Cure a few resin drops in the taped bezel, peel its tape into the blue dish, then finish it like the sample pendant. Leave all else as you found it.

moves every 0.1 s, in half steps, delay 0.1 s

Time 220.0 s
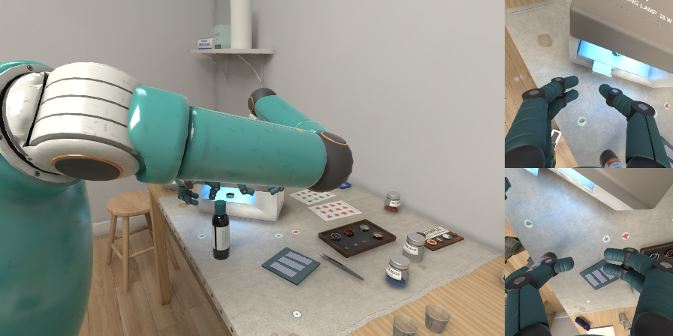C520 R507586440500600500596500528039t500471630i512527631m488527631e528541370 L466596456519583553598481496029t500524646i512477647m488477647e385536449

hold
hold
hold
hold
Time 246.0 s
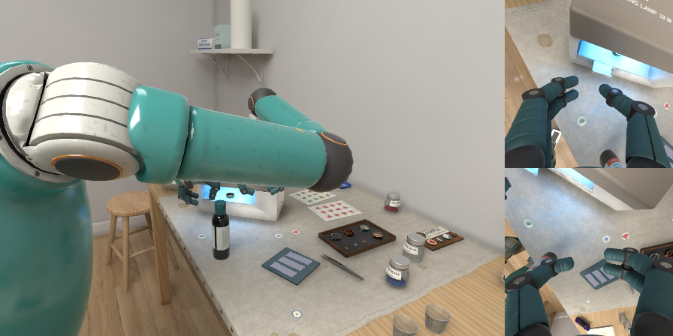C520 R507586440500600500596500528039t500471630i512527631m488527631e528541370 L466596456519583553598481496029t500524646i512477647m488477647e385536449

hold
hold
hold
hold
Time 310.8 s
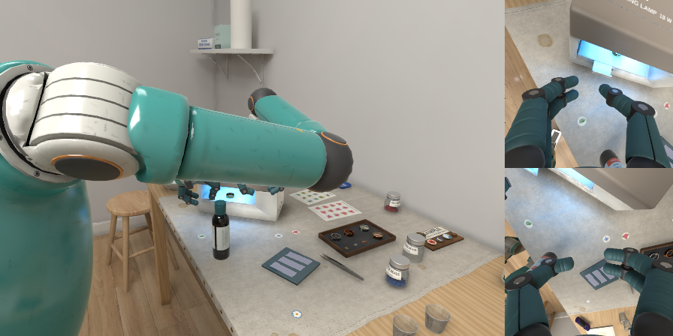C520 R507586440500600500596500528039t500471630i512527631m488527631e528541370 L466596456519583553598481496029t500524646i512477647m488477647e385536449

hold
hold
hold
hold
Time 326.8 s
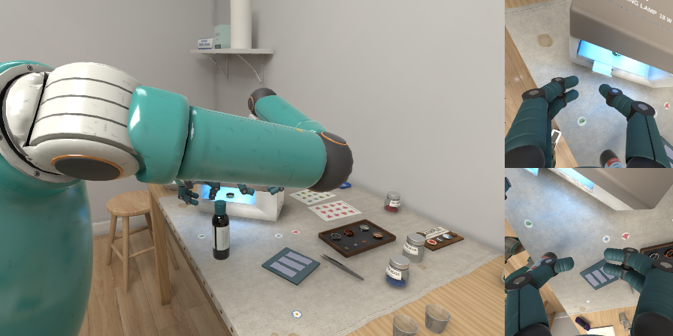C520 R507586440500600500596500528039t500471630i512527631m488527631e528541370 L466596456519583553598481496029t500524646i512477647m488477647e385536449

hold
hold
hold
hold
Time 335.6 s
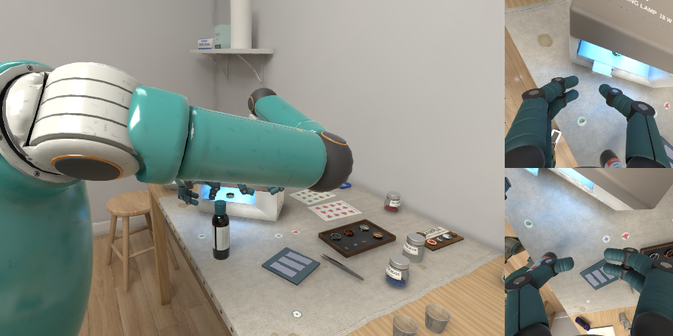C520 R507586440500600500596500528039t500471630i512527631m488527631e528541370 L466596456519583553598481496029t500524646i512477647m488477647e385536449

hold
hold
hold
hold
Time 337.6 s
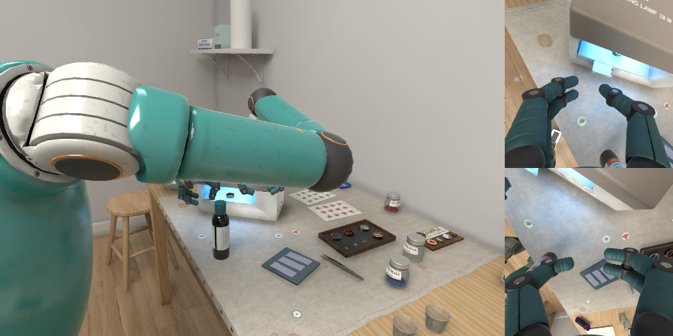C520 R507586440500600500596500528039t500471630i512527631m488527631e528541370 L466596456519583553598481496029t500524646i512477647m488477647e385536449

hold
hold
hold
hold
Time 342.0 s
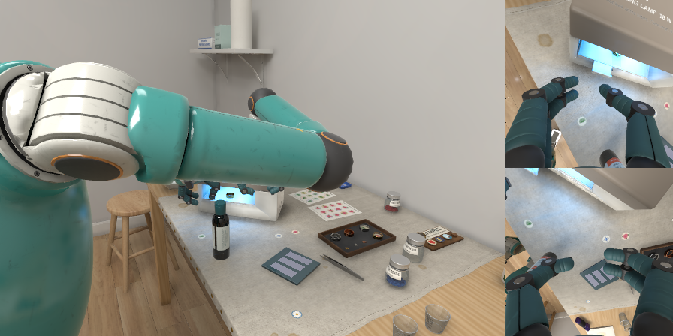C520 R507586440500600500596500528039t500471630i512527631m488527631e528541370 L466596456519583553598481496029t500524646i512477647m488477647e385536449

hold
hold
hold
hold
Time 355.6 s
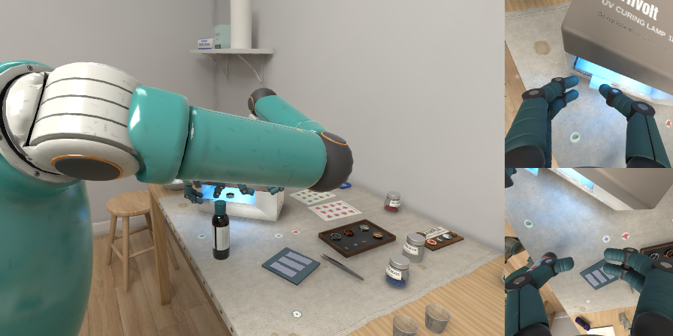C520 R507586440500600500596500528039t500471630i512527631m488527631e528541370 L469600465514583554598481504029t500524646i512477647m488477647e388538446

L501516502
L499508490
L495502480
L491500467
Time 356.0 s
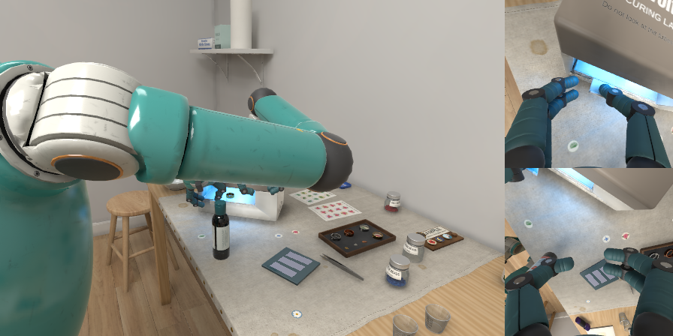C520 R507586440500600500596500528039t500471630i512527631m488527631e528541370 L469603466514583554598481504029t500524646i512477647m488477647e389539446

L490500459500498500500
L488500455
R498500501 L488500453500500500500t500500499
R493500505500504500500 L488500453
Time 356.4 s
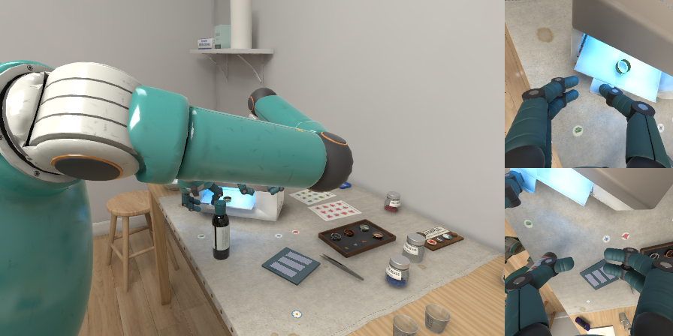C520 R507586440500600500596500528039t500471630i512527631m488527631e528541370 L467603458513583554598481505030t500524646i512477647m488477647e388540446

R484500510500508500500 L488500455
R470502517500516500500 L488500455
R454502525500524500500e480502534 L489500457
R440502534500530500500e477490544 L491500463
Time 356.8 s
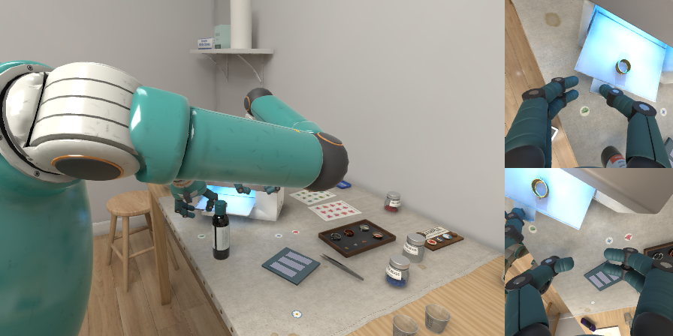C520 R504586442500600500598500521039t500471630i512527631m488527631e526542372 L464603448514583554598481505030t500524645i512477647m488477647e389541445

R431504539500532500500e471490550 L493500475
R429510540500534500500e463502551 L497500486
R430516537500532500500 Lt500500501
R442528527500522500500 L501492502
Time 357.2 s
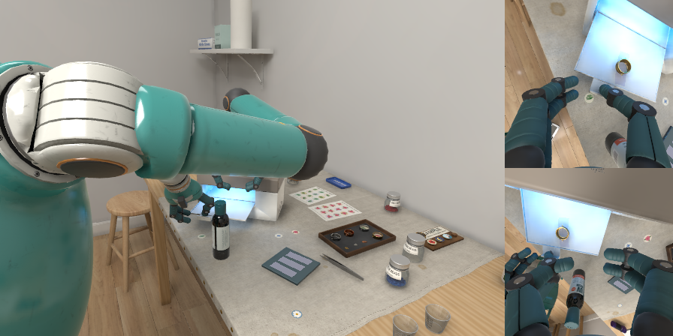C520 R490587450500600500600500498039t500471630i512527631m488527631e520541383 L463603442514583554598481505030t500524645i512477647m488477647e389542444

R455538518500510500500 L501486502
R472536510 L498484488
R484526503 L492490471
R494514500 L492506467
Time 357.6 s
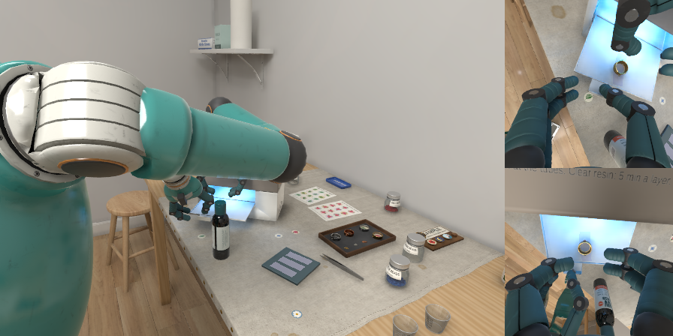C520 R480594455500600499599500488039t500471630i512527631m488527631e513546389 L463600441514583554598481505030t500524646i512477647m488477647e390541445

L493520473
L496524482
L499518492
L499512498
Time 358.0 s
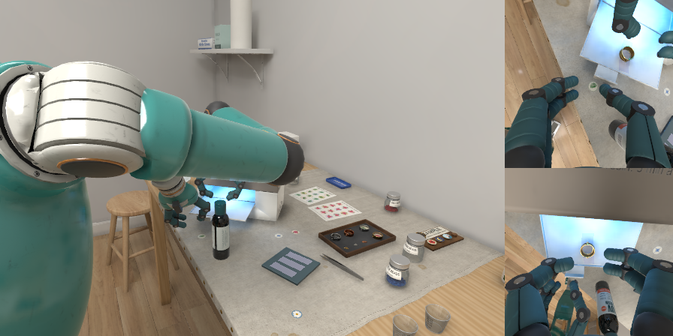C520 R479596455500600500599500488039t500471630i512527631m488527631e512547389 L461603435514583554598481505030t500524646i512477647m488477647e391543443

L500504500
hold
hold
hold
R500508500500502500500
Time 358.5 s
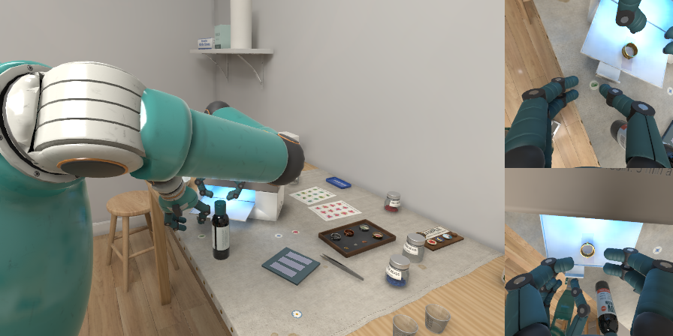C520 R479596455500600500599500488039t500471630i512527631m488527631e512547389 L461604435514583554598481505030t500524646i512477647m488477647e391544443

R499518498
R497530499
R497536499
R497534499
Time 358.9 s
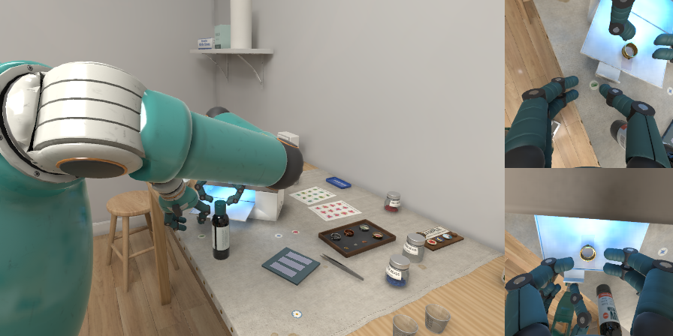C520 R478601455500600500599500487039t500471630i512527631m488527631e512549388 L461604435514583554598481505030t500524646i512477647m488477647e391544443

R500526500
R500518500
R500514500
R500508500
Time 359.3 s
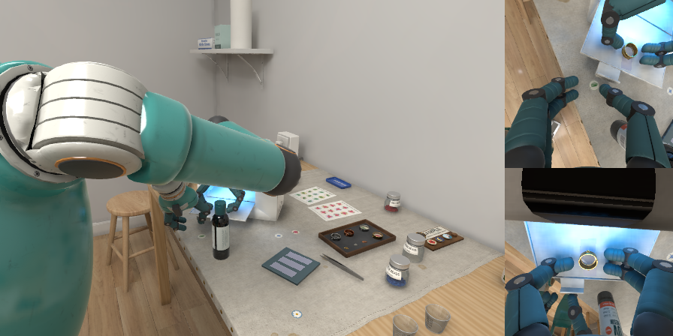C520 R478606454500600500599500487039t500471630i512527631m488527631e511551387 L461604435514583554598481505030t500524646i512477647m488477647e391544443

hold
hold
Rm500501500
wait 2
Rt500509500i500492500m500492500
Rt500512500i500488500m500488500
Rt500511500i500488500m500488500
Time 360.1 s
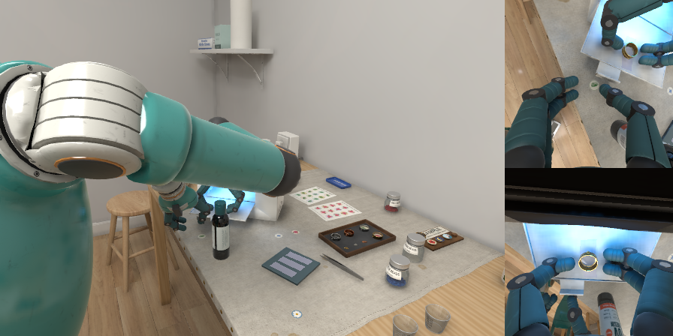C520 R478606455500600500599500487032t500475630i512524630m488524630e511552387 L461604435514583554598481505030t500524646i512477647m488477647e391544443

Rt500508500i500493500m500495500
Rt500494500i500501500m500500499
Rt500496498i500499498m500498498
Rt500499497i500496497m500496497
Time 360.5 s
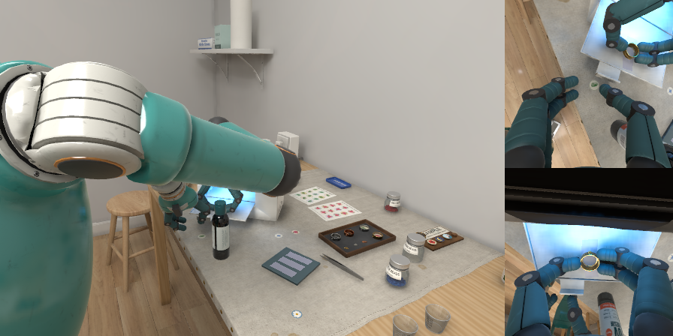C520 R478606455500600500599500487022t500480630i512518631m488518631e511552387 L461604435514583554598481505030t500524646i512477647m488477647e391544443

Rt500505497i500493498m500493498
hold
Rt500505499
Rt500505499i500495499m500494499
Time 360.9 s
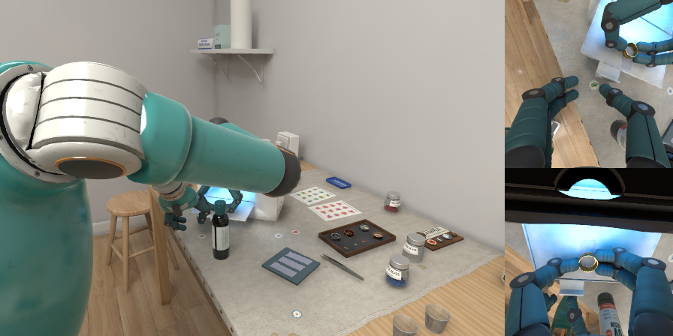C520 R478606454500600500599500487019t500480628i512515630m488515630e511552387 L461604435514583554598481505030t500524646i512477647m488477647e391544443

Rm500494498
Rt500506499
hold
hold
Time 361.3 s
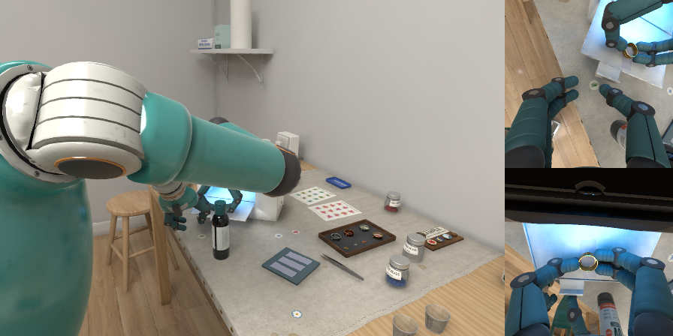C520 R478606454500600500599500487018t500480629i512515630m488515630e511552387 L461604435514583554598481505030t500524646i512477647m488477647e391544443

hold
hold
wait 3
R500492500
R500480500
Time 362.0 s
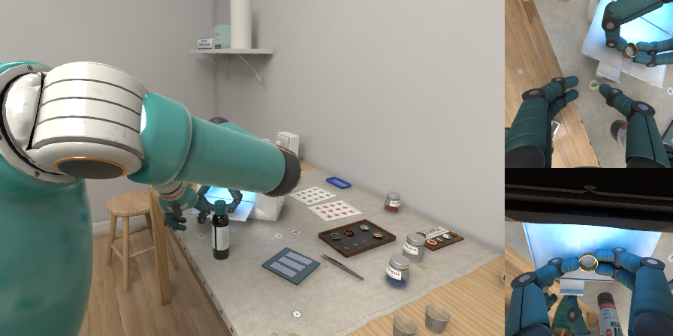C520 R478606454500600500599500487018t500480629i512515630m488515631e511552387 L461604435514583554598481505030t500524646i512477647m488477647e391544443

R502464499503500501500
R503454497504496501500i500494497
R511458490508486504500
R517470483513476506500
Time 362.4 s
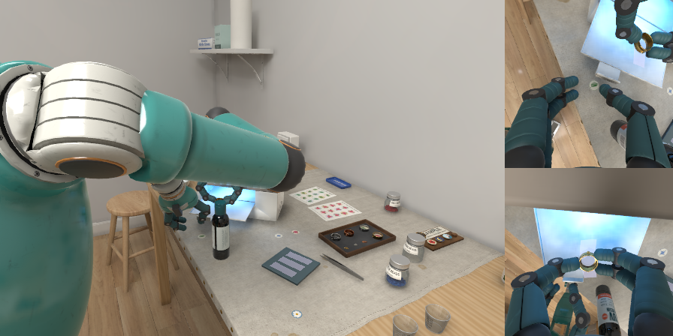C520 R479598454500600502599501490018t500480629i512515631m488515631e513549387 L461604435514583554598481505030t500524646i512477647m488477647e391544443

R522480479515472507500 L502502506
R524482477515470507500e542488449 L503500514
R524482477518470509500 L505500521
R522482479518470509500 L505500526
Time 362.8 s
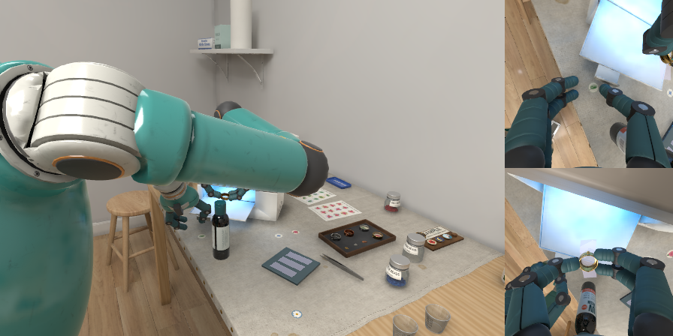C520 R483593450493599513599506511018t500480629i512515631m488515631e521547378 L462604437514583554598481505030t500524646i512477647m488477647e391543443

R524484479517470507500 L508500533
R524482479517468507500 L510500539t500500499
R524482479518468509500 L511500543
R522482479516470509500 L511500543
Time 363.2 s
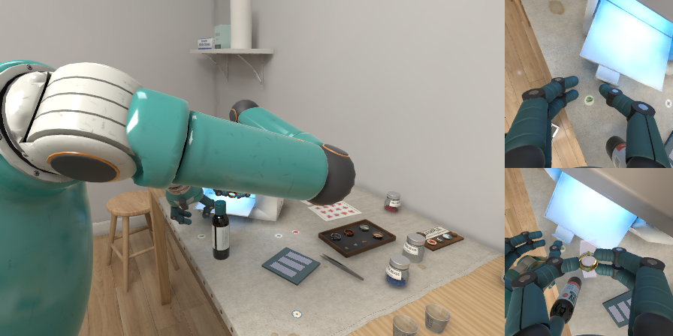C520 R488589445484596523593508535018t500480629i512515631m488515631e528545366 L464604444514583554598481505029t500524645i512477647m488477647e389542444

R522482479516470509500 L511500543
R522482479518470509500 L511500543
R524484479518470509500 L511500543
R524484479517470507500 L510500539t500501501
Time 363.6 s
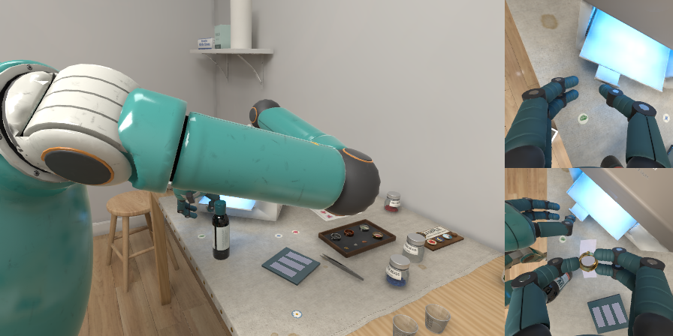C520 R493585441472591530583507556018t500480629i512515631m488515631e533544354 L466604454514583554598481505029t500524645i512477647m488477647e389541445

R524484479517470507500 L509500531
R524484479517470507500 L507500525
R521486482515472507500 L505500520
R518488485513476506500 L503500514
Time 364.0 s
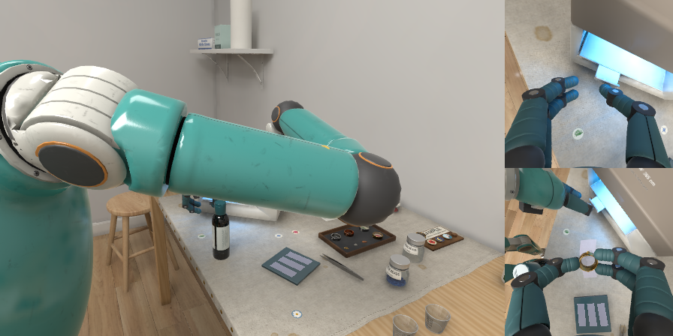C520 R498582436460585534568503573018t500480629i512515631m488515631e535542345 L467604460514583554598481505030t500524646i512477647m488477647e388540445

R512490492508484506500 L503500508
R507494495505490502500 L499500504
L497498497
R502500499 L495496487
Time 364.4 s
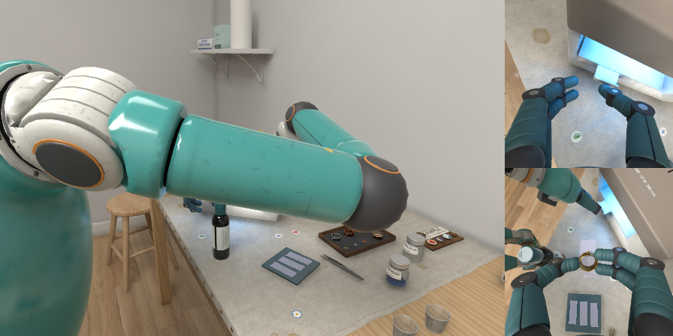C520 R500580435454582534560500580018t500480629i512515631m488515631e535542341 L468604461514583554598481504029t500523645i512477647m488477647e389540445

L494488472
L490476461
L489458457
L490448459
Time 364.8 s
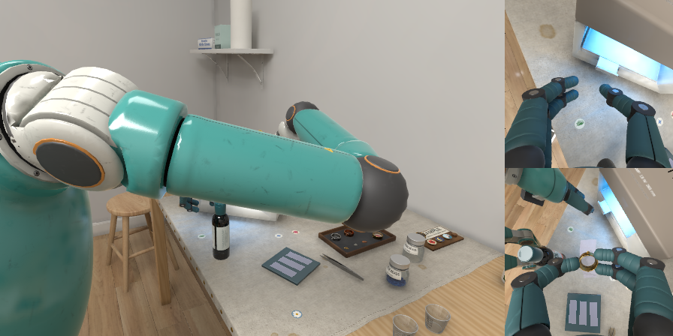C520 R500580435454582534560500580018t500480629i512515631m488515631e535542341 L466600455514583554598481505030t500524646i512477647m488477647e388539446

L489446463
L491452469
Rt500505499i500493496m500493497 L495464479
L497478486
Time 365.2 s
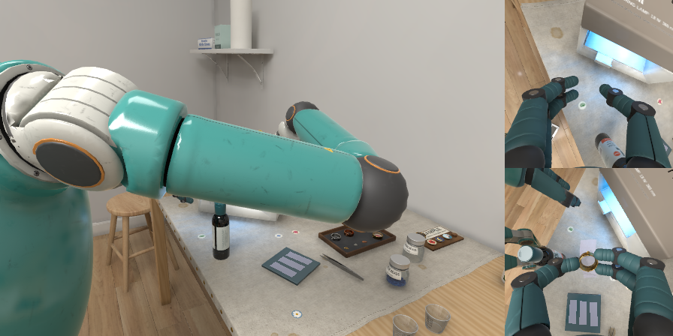C520 R500580435454582534560500580018t500480629i512515631m488515631e535542341 L464589447514583554598480505030t500524646i512477647m488477647e389534447

hold
L499498498
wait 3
Lt500507502i500493502m500493502
Lt500522504i500476504m500476504
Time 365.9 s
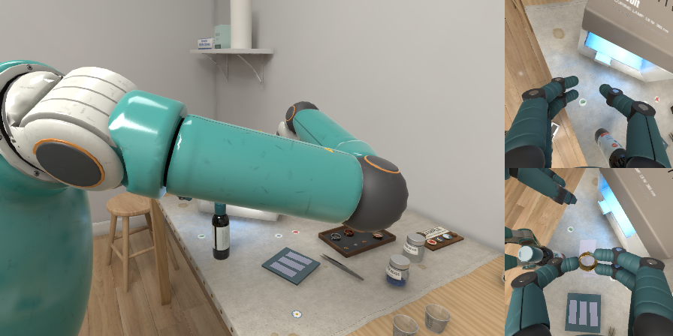C520 R500580435454582534560500580018t500479630i512514630m488515631e535542341 L464588446514583554598481505030t500525646i512477647m488477647e389532447

Lt500540503i500464503m500464503
Lt500542498i500458498m500458498
Lt500530496i500469496m500469496
hold
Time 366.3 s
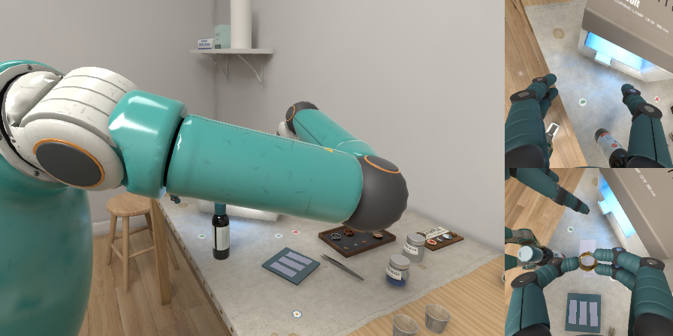C520 R500580435454582534560500580018t500479630i512514630m488515631e535542341 L464588446514583554598481505110t500565649i512438650m488438650e389532447

Lt500507498
hold
Lt500497499i500503499m500503499
L502498499t500488500i500511500m500511500
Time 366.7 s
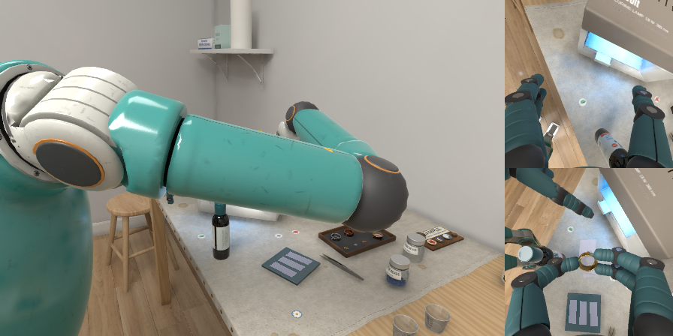C520 R500580435454582534560500580018t500479630i512514630m488515631e535542341 L464588446514583554598481505126t500576646i512427647m488427647e389532447

L502496499497502499500i500511500m500511500
L504492499496506495500t500490499i500511499m500511499
L504490499494508494500t500493499i500511499m500511499
L504486499491512493500t500494500i500511500m500511500
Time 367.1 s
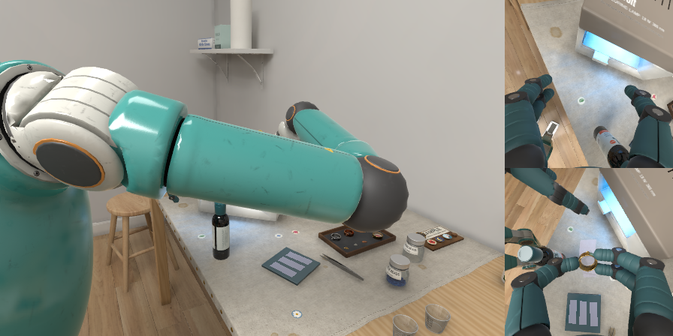C520 R500580435454582534560500580018t500479630i512514630m488515631e535542341 L465587446517584552598479502104t500562646i512440647m488440647e388532448

L506482498488514491500t500494500i500512500m500512500
L507480495488516491500t500494500i500513497m500513497
L509480495488518489500t500492500i500512494m500512494
L509480497487518488500t500492499i500513487m500513487
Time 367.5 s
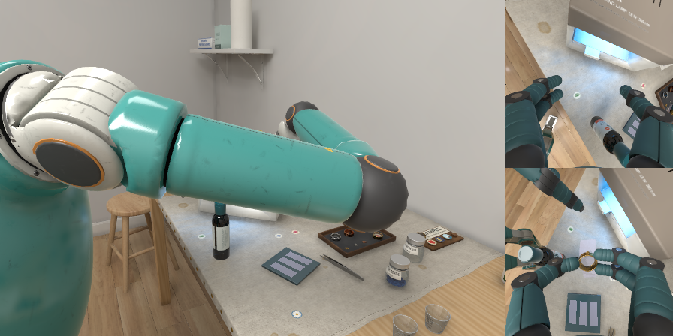C520 R500580435454582534560500580018t500479630i512514630m488515631e535542341 L466583445527586543596473494082t500555646i512456645m488456645e383531451

L508478497485518488500t500491499i500512487m500512487
L508478497486518490500t500491495i500511490m500511490
L509478497486518490500t500490492i500510496m500510496
L509480497487518488500t500490489i500509499m500509499
